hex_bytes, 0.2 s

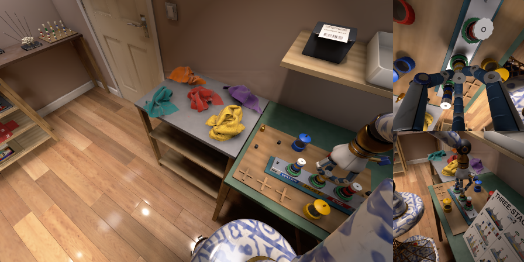R 462 555 257, 0 100 0, -65 0 -76, 19, tips 0 -18 145, 20 4 145, -13 8 144. Base. Camera 682, 0 78 63, 100 0 0

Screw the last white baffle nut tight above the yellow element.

8008017F58017F39B2F878008008007FD817801800800800800800800
